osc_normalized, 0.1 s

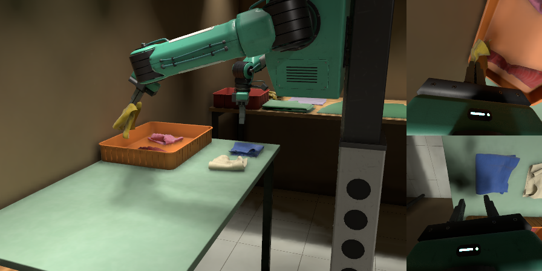R 354 -348 122, 0 0 -100, -21 98 0, 46. L 723 -83 216, 54 11 -84, -83 -14 -55, 3. Base. Camera -103 1239 489, 36 -90 -26, -93 -37 -1

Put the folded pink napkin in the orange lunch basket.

[-0.037, -0.001, -0.034, 0.000, 0.000, -0.055, 0.17, 0.036, -0.093, -0.033, -0.001, -0.026, -0.054, 0.93, 0.000, 0.000, 0.000]
